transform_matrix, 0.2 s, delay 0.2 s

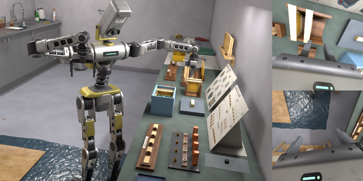R 330 -300 328, 0 0 -100, 49 87 0, 110. L 195 696 174, 0 -1 -100, 71 -71 1, 42. Base. Camera 1759 -954 810, -77 55 -34, 56 82 6
right matrix: -0.871 0.492 -0.003 0.330 0.492 0.871 0.001 -0.300 0.003 -0.001 -1.000 0.328; gripper: 0.110
left matrix: 0.708 0.706 -0.001 0.195 0.706 -0.708 -0.009 0.696 -0.007 0.005 -1.000 0.174; gripper: 0.042
base: 0.000 0.000 0.000

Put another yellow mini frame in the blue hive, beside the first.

right matrix: -0.871 0.492 -0.003 0.330 0.492 0.871 0.000 -0.300 0.003 -0.001 -1.000 0.328
left matrix: 0.709 0.705 0.001 0.183 0.705 -0.709 0.000 0.748 0.001 0.001 -1.000 0.152
